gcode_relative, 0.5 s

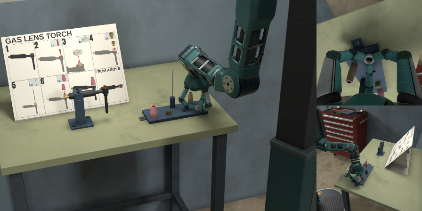R 402 -149 869, 0 0 -100, -29 96 0, 20, tips 0 -19 135, 16 9 136, -16 9 136. Base. Camera -682 1144 1771, 62 -63 -46, -72 -70 -2

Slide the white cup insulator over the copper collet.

G91 G1 X2.1 Y11.3 Z45.4 A0.0 B0.0 C2.5 S5.4
